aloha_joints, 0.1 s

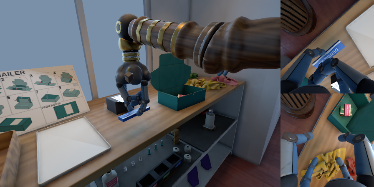R joints 70 9 -45 103 32 -109 -7, 550 -382 163, 14 38 -91, 99 -15 9, 118, tips 0 -74 179, 62 0 179, 0 64 179, -64 0 179. L joints 7 -6 -1 112 -1 -106 -85, 484 282 102, 0 1 -100, -20 98 1, 0, tips 0 -34 116, 22 0 181, 0 7 145, -23 0 181. Torso joints 628. Base. Camera 86 498 305, 81 -50 -30, -54 -84 -6
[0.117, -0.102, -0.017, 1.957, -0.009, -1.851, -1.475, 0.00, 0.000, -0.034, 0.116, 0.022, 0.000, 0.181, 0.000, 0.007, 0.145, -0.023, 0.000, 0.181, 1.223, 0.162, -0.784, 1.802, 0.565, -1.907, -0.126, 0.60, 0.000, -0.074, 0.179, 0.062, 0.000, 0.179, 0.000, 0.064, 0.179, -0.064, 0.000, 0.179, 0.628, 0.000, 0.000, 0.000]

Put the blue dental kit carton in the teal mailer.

[0.064, -0.105, -0.086, 1.973, -0.008, -1.866, -1.337, 0.00, 0.000, -0.034, 0.121, 0.015, 0.000, 0.178, 0.000, 0.012, 0.140, -0.016, 0.000, 0.178, 1.254, 0.104, -0.801, 1.865, 0.464, -1.864, -0.283, 0.50, 0.000, -0.063, 0.179, 0.050, 0.000, 0.179, 0.000, 0.052, 0.179, -0.052, 0.000, 0.179, 0.628, 0.000, 0.000, 0.000]
